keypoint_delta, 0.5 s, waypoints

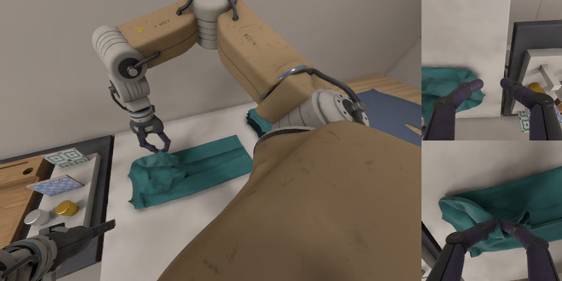R -187 400 294, 0 100 -7, 100 0 4, 1, tips 0 -1 144, 0 17 145. L -277 402 59, -14 91 38, -94 0 -34, 24, tips 0 21 146, 0 -20 146. Base. Head -54 49. Camera 498, 0 76 65, 100 0 0

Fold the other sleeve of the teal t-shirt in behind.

R499497486503500506494500505t500508496i500485495 L500500500496500499505500502t500500500i500500500 B500500500
